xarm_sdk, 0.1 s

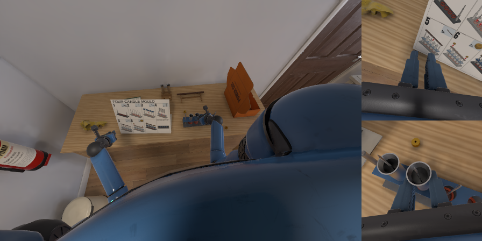R 510 -340 904, 69 19 -70, 27 -96 0, 27. L 549 276 1014, 70 -6 -71, -8 -100 0, 16. Base. Camera 90 -24 1739, 46 -18 -87, -37 -93 0
right.set_servo_cartesian([509.9, -339.9, 903.8, 179.8, -45.4, 15.6])
right.set_gripper_position(245)
left.set_servo_cartesian([548.8, 276.5, 1013.9, -179.9, -45.0, -4.7])
left.set_gripper_position(141)
base.move(0.0, 0.0, 0.0)

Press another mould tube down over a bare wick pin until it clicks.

right.set_servo_cartesian([509.0, -339.4, 889.7, 179.8, -44.8, 15.6])
right.set_gripper_position(0)
left.set_servo_cartesian([549.7, 275.8, 1013.3, -179.8, -44.9, -4.7])
base.move(-0.2, 0.0, 0.0)
